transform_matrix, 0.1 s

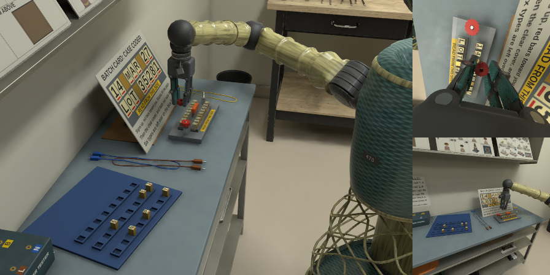R 527 -562 119, 2 0 -100, 65 -76 1, 26. Base. Camera 1295 830 939, -45 -72 -52, -85 53 1
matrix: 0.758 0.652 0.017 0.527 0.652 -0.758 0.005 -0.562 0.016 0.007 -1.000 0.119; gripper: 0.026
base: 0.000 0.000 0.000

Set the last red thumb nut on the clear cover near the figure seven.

matrix: 0.747 0.665 0.005 0.488 0.665 -0.747 0.003 -0.587 0.005 0.001 -1.000 0.121; gripper: 0.000
